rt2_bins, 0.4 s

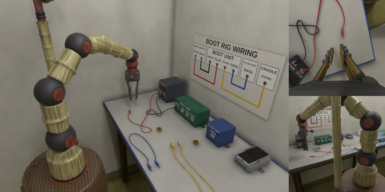R 325 494 913, 0 1 -100, -100 -4 0, 22. Base. Camera 413 -717 1529, -1 89 -45, 100 0 -2

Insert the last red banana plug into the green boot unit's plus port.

0 105 109 113 127 128 162 212 128 128 128
